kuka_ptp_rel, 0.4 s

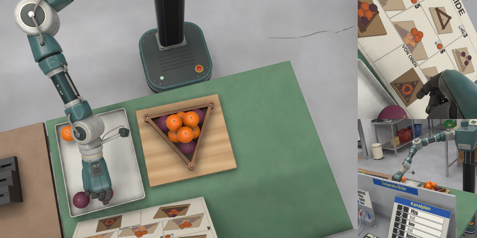R joints 74 55 -95 67 32 -23 44, 725 -417 83, 34 -29 -89, 94 15 30, 40, tips 15 9 125, 15 84 126, 6 44 74, -10 40 66, -21 39 59. Torso joints 767. Base. Camera 813 -194 1100, -24 6 -97, 25 97 0

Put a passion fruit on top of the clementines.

PTP_REL {A1 -3.37, A2 -2.05, A3 1.79, A4 -3.28, A5 -3.15, A6 1.74, A7 2.06}
GRIP(39.5)
